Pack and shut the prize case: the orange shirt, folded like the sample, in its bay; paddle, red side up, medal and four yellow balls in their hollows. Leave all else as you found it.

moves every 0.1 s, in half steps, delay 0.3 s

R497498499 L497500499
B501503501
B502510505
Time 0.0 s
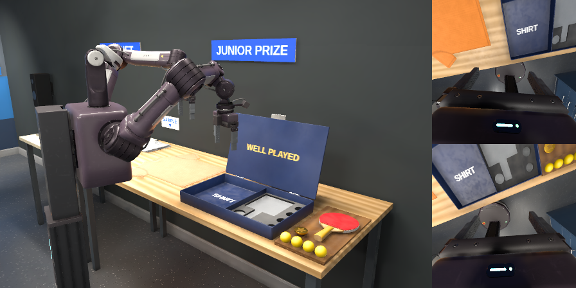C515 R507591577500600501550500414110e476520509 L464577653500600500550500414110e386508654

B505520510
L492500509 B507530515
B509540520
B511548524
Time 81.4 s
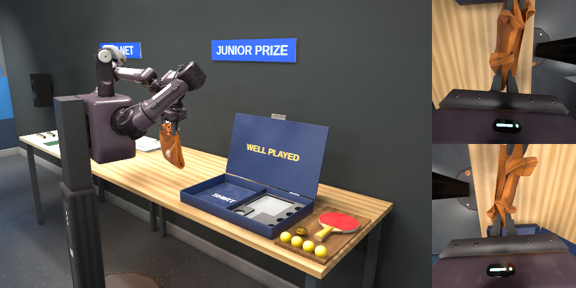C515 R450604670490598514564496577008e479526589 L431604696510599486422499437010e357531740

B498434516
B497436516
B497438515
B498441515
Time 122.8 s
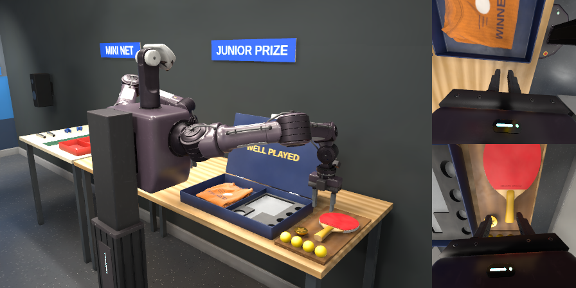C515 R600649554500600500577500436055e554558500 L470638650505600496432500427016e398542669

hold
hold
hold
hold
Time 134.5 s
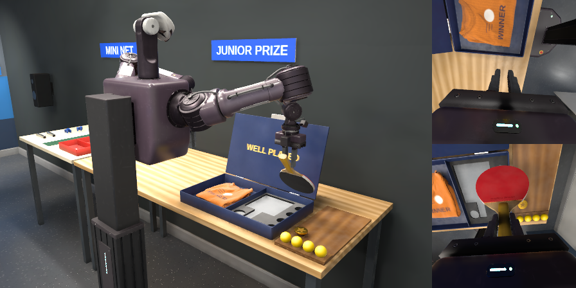C515 R568612580501600500573500432025e555525509 L470613650505600495432500427016e398517669

R466502536
R469502533
R471506533
R473506532
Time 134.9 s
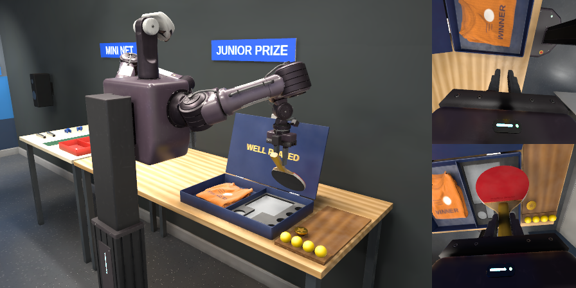C515 R561613589501600500573500432025e555522518 L470613650505600495432500427016e398517669

R474508529
R474512529
R474518529
R477522526e498504539
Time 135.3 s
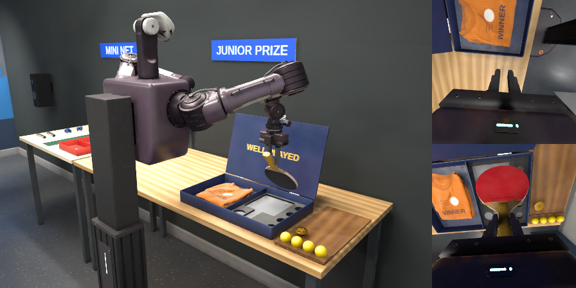C515 R555615596501600500573500432025e555523525 L470613650505600495432500427016e398517669

R481526521e497504535
R487526513
R492526507
R497526503
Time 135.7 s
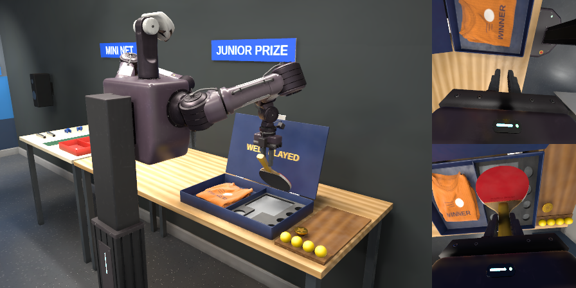C515 R551620602501600500573500432025e555524533 L470613650505600495432500427016e398517669

R498526501
R496524499
R496522499
R497514499
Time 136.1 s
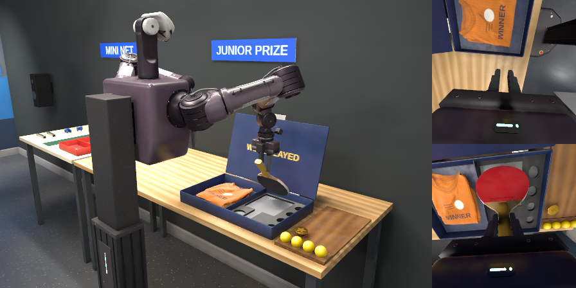C515 R550627603501600500573500432025e555527535 L470613650505600495432500427016e398517669

R499504498
hold
hold
hold
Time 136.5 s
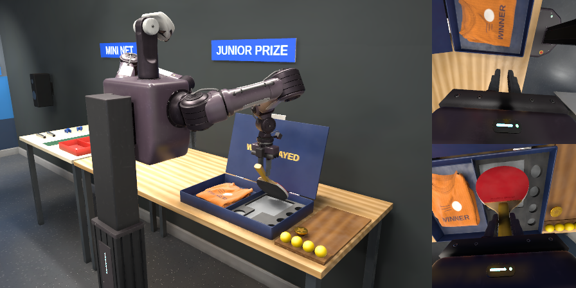C515 R549631604501600500573500432025e556529536 L470613650505600495432500427016e398517669

hold
R499498498
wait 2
R499504496500500500500
R499510496501500502500
R499514496
R496516495
R493514492e504520501
